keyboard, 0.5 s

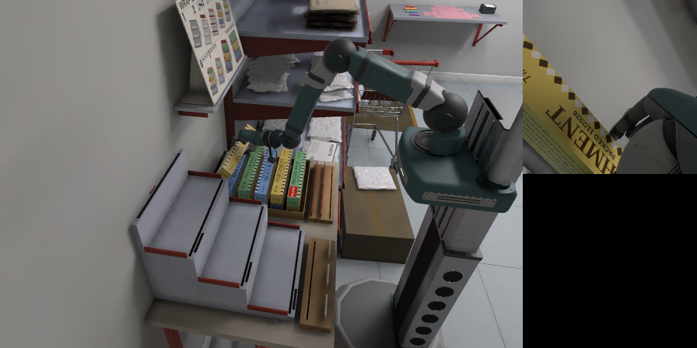R -96 805 1188, -51 78 36, -77 -60 21, 28, tips 15 15 124, 15 71 125, 6 45 63. Base. Camera 1845, 0 62 78, 100 1 0

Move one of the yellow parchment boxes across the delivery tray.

> d115 r18 s22 k4 q1 l22 x15
